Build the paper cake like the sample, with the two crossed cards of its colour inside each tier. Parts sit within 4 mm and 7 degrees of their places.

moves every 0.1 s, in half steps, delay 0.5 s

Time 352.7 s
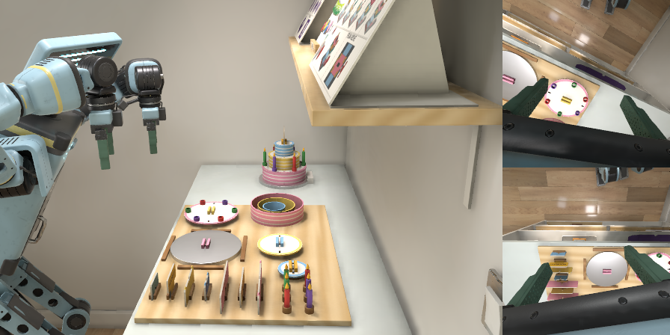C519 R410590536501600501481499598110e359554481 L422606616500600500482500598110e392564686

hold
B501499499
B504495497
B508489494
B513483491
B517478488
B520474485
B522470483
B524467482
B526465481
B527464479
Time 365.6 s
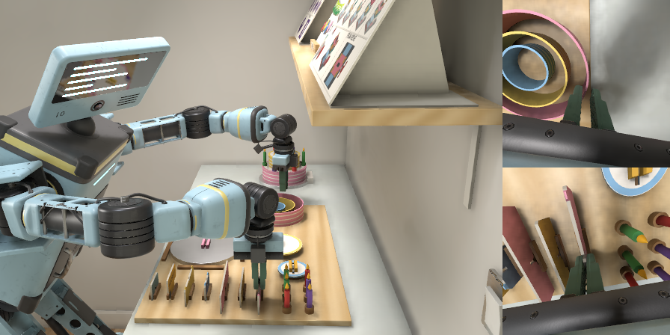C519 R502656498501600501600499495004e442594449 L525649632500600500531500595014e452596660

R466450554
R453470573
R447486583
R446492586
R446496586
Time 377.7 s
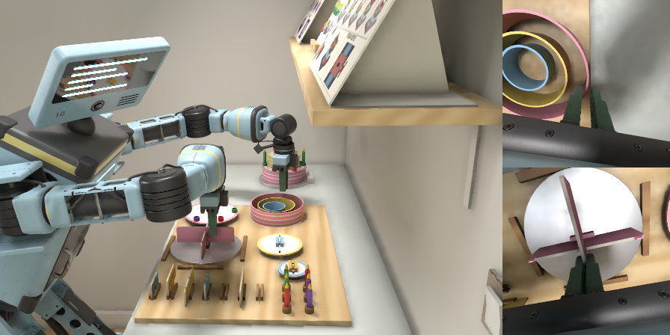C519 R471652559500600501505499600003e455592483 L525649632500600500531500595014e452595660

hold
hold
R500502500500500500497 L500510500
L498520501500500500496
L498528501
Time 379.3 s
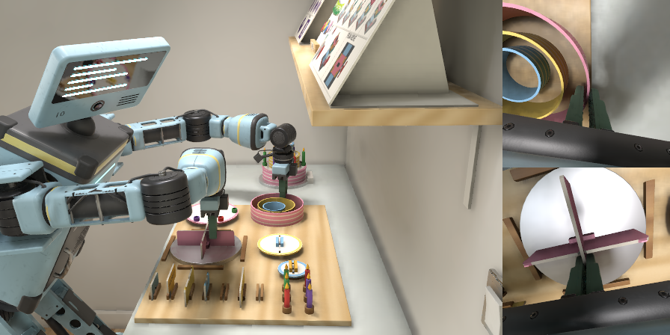C519 R470654559499600501505499600016e455593483 L524657632500600500531500595004e452599660

hold
hold
hold
hold
R500482500 L500484500
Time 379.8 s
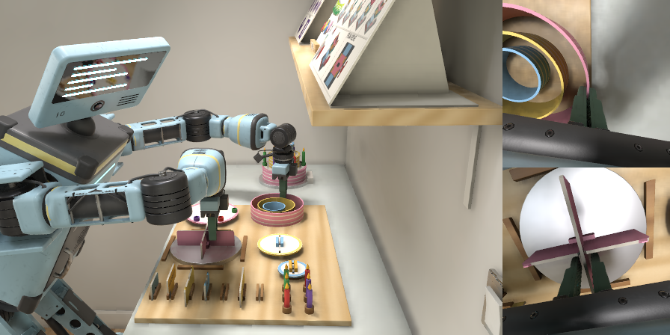C519 R470654559500600501505499600016e455593483 L524657632500600499531500595002e452599660

R501464497500502500500 L498464496
R498442487500510500500 L486442480500504500500
R493434472500522500506 L473432462500510500500
R488450448500540500500e484464448 L458434440500514500500e491464509
R486478425500556500500e478476426 L447452426498518501500e495470504
R485494414500564500500e474488417 L440468416499520503500e498480501
R484498415500566500500e470492419 L438478412501522502500e500484491
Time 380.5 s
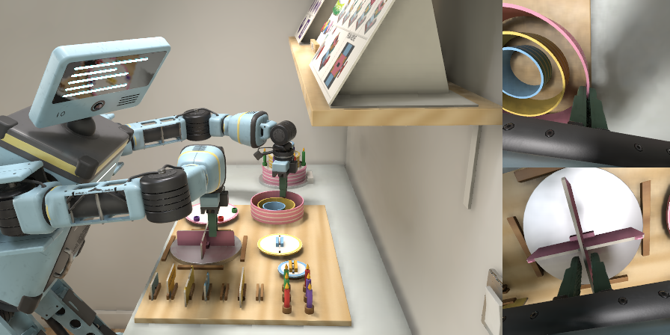C519 R471649558500600501507499600016e454590482 L524652632500600500531500595003e452596661

R484502417500566500500e465492423 L437486410500522500500
R484500417500564500500 L438486412498522501500
R484500417501564502500 L438486412498522501500
R486502416501566502500 L440488411500522500500
R485506414498566501500 L437492410501522502500e515484462
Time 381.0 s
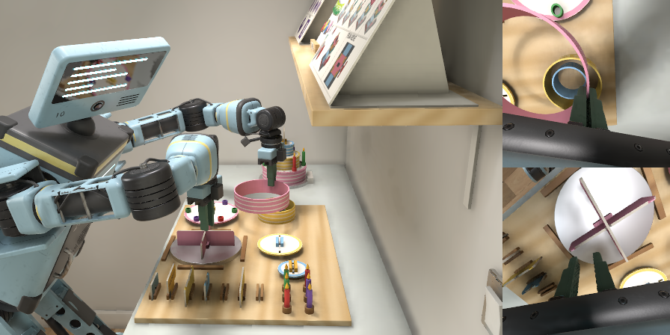C519 R467640541500600501550498586022e448584463 L511638613500600500545500589003e450589661

R484508417498564501500 L438494412499520503500e517486456
R485518423500560500500 L441506419498520501500e517492456
R487528431500554500500 L450520429498518501500
R492534451498538501500 L467530454500512500500
R497534475498520501500 L485532478500506500500
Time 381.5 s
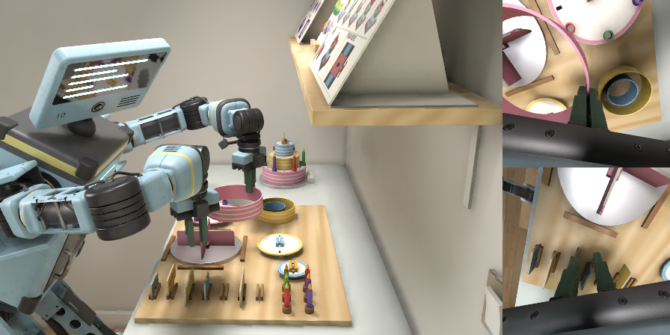C519 R463640518500600502591499541022e435584442 L494635589501600500563499577003e454586654

R499520494 L496522495
hold
L500500500
hold
hold
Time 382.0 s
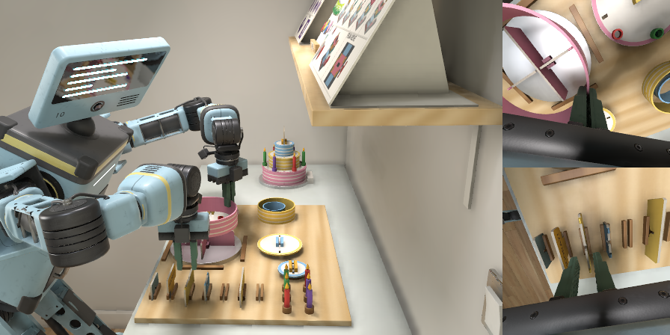C519 R460647500501600501600499496022e425589431 L481639572500600500574499567003e457587645

L500502500498500501500
L499506498
L499506498
L500506500
L500508500
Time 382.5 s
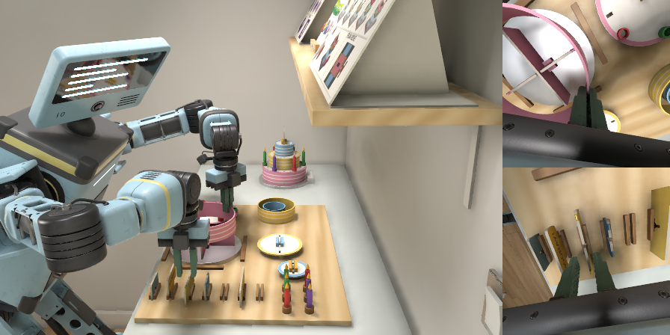C519 R460648500501600501600500495022e425589431 L480641572500600500574500567003e457588645

L500510500
L500510500
L500512500
L500512500
L500512500
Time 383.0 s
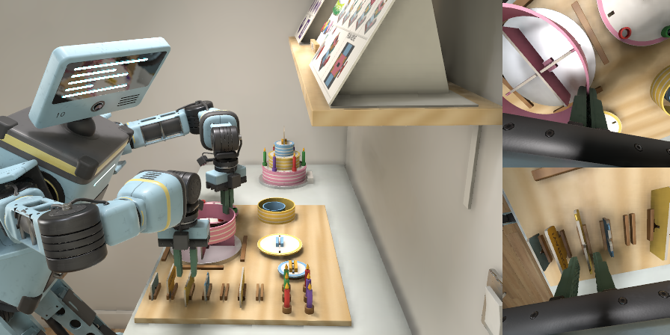C519 R460648500501600501600500495022e425589431 L480643571500600499574501567003e457589646

L500512500
L500510500
L501510502
L501512502
L500512500
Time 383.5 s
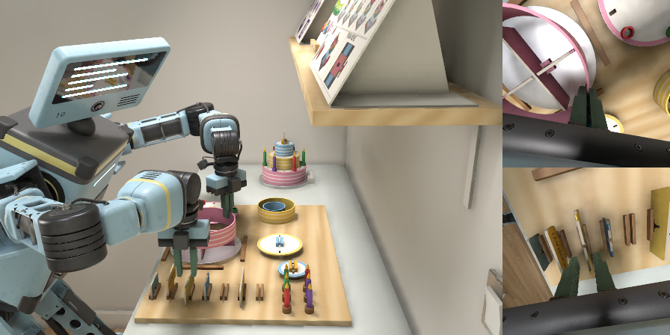C519 R460648500501600501600500495022e425589431 L480646571500600499574501567003e458591646

L499510498
L500510500
L500512500
L500512500
L500510500
